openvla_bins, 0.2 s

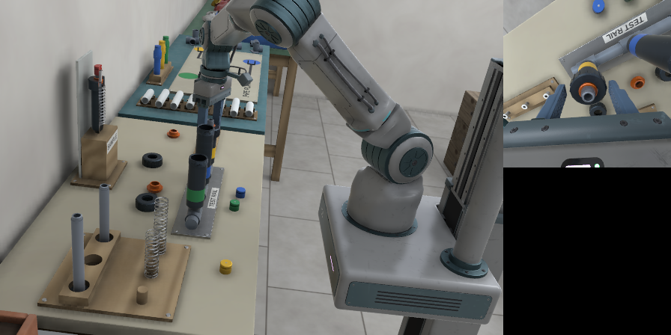R -105 -104 1327, -12 89 44, -43 35 -83, 63. Camera 1469, 12 -89 -44

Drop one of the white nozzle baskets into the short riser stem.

129 119 124 128 126 127 147
